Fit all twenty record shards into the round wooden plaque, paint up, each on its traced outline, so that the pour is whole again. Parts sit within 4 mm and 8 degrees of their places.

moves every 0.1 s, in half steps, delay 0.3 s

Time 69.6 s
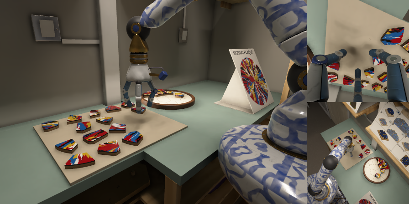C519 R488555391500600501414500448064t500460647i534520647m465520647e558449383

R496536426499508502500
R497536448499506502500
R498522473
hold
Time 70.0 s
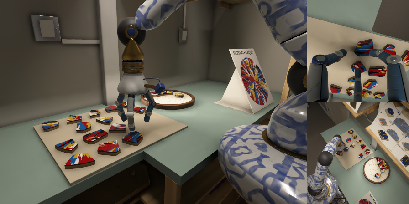C519 R487560370500600501410500456064t500460647i534520647m465520647e553449376

R502500501
hold
R500502500
R503510502
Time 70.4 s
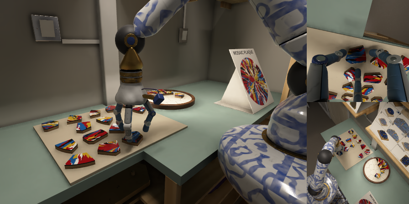C519 R487563367500600500410500457064t500460647i534520647m465520647e551450375

R505518504497500500500
R503520502
R502516501
hold
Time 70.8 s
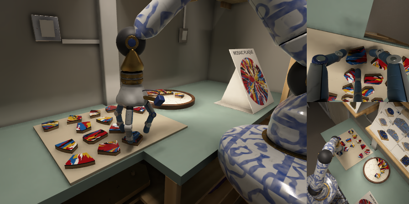C519 R487565367500600499410500457064t500460647i534520647m465520647e550451376

R501502498
hold
hold
Rt500503500i498498500m503498500
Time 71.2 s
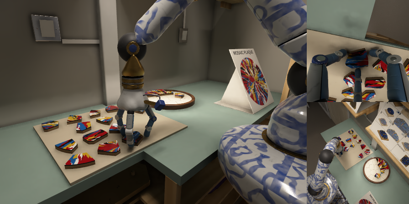C519 R487568367500600499410499457064t500460647i534520647m465520647e549452376

Rt500506500i496497500m504497500
Ri496497500m504497500
Rt500506500i495498500m505497500
Rt500506500i495498500m505498500
Rt500501500i495498500m501500500
